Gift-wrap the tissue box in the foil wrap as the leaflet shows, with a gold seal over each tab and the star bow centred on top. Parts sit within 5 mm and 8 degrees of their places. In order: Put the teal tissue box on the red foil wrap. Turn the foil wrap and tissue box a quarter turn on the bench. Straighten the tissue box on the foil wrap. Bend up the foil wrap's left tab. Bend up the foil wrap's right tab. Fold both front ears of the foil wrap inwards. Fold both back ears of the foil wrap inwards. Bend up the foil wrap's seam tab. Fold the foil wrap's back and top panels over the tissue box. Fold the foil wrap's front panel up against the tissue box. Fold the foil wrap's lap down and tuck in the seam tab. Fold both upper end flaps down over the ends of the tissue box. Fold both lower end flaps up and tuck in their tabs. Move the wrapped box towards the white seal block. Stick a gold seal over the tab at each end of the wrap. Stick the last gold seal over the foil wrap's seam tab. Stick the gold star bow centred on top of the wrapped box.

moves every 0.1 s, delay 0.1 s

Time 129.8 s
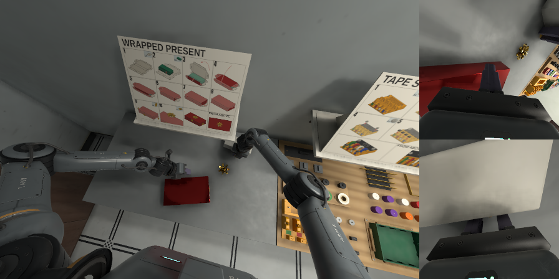C568 R537724312500600500592500462030e567621253 L466704282550587503587450506000e369601271

R499501500500500500497
hold
R500501500500499500497
hold
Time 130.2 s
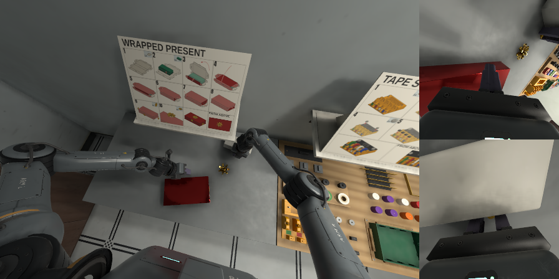C568 R537724312500600500592500462024e567621253 L466704282550587503587450506000e369601271

R500501500500500500497
hold
R500501499500500500497
hold
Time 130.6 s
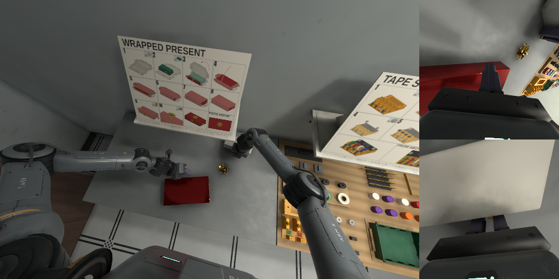C568 R537724312500600500593500462018e567621253 L466704282550587503587450506000e369601271

R500501499500500500497
hold
hold
hold
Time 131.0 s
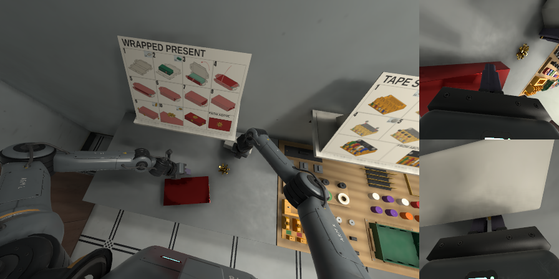C568 R537724312500600500593500462015e567621253 L466704282550587503587450506000e369601271

R500501500500500500497
hold
hold
hold
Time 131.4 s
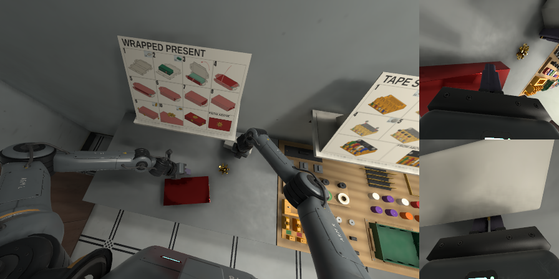C568 R537724312500600500593500462012e567621253 L466704282550587503587450506000e369601271

hold
R500499500
R499497499
R499494499
R502490498
